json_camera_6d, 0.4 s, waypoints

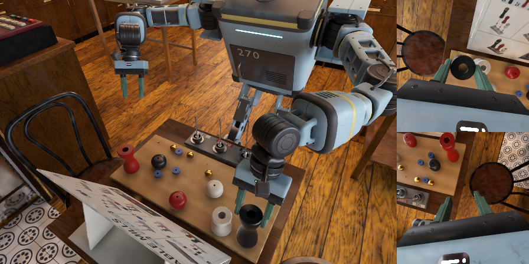R -242 -139 902, -1 97 23, -99 -4 12, 51. L 123 193 564, -14 90 41, -84 -33 43, 53. Base. Camera 1430, -5 -75 -66
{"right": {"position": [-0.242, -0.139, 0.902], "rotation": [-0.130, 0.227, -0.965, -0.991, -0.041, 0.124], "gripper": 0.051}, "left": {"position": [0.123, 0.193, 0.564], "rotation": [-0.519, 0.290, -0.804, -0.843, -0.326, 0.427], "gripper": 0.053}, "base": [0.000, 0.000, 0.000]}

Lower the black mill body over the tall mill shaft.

{"right": {"position": [-0.242, -0.139, 0.902], "rotation": [-0.130, 0.227, -0.965, -0.991, -0.041, 0.124], "gripper": 0.051}, "left": {"position": [0.122, 0.111, 0.536], "rotation": [-0.538, 0.281, -0.794, -0.830, -0.340, 0.442], "gripper": 0.043}, "base": [0.000, 0.000, 0.000]}
